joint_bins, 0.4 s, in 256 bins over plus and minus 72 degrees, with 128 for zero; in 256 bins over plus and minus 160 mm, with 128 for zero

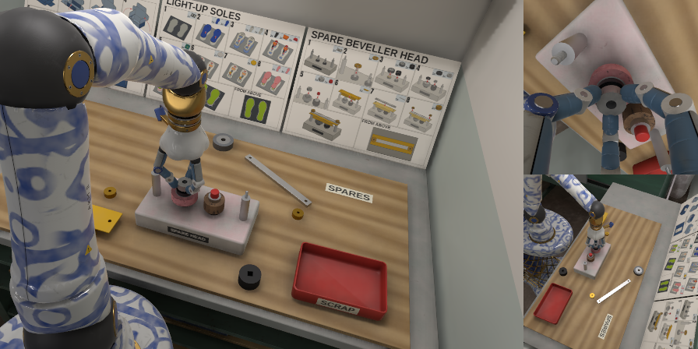R joints -28 8 -31 117 5 57 61, 426 -3 117, 0 0 -100, 40 -91 0, 23, tips 0 -19 146, 17 10 146, -17 10 145. Torso joints 488. Base. Camera -146 -237 721, 73 10 -67, 25 -96 13

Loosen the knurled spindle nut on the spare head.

137 127 138 129 127 127 39 14 128 130 127 125 126 126 130 127 126 128 128 128 128
